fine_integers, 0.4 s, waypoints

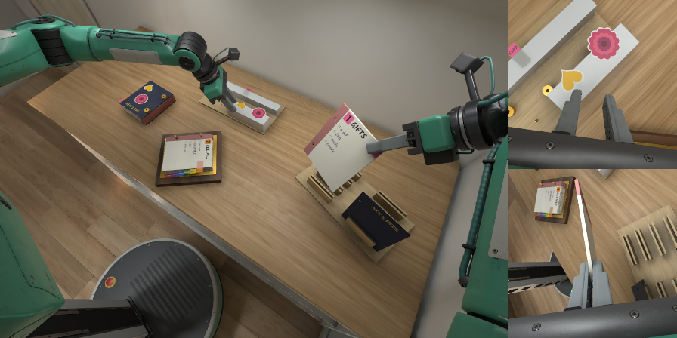R 674 -314 287, -21 61 -76, 85 -28 -45, 3. L 682 116 90, 30 -29 -91, -68 -73 0, 27. Base. Camera 344 -337 659, 33 36 -87, 70 -71 -3
67436,-31446,28666,-20754,-13063,-2096,317,68184,11587,9014,27194,-10734,5873,2700,0,0,0

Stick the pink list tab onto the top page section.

63827,-22497,24453,-20093,-10075,-348,42,75928,14941,9157,30283,-2475,6656,2700,7,-2,3
